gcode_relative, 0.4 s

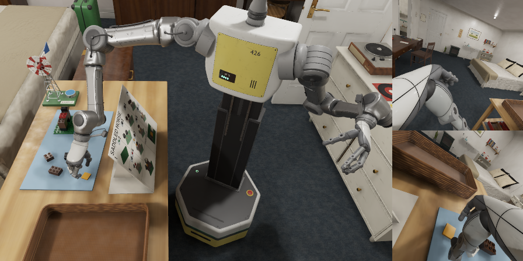R 541 -497 45, 0 -1 -100, 99 11 0, 26, tips 15 21 122, 17 80 123, 7 47 80, -11 43 71. L 250 406 358, 50 -63 -59, -81 -59 -6, 104, tips 9 10 133, 25 -112 135, 6 -113 135, -11 -113 131. Camera 1012 178 1066, -65 -24 -72, -41 91 7

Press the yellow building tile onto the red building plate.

T1 G91 G1 X2.9 Y4.3 Z-5.6 A0.1 B0.2 C0.9 S26.8
T2 G91 G1 X-1.1 Y-0.1 Z0.3
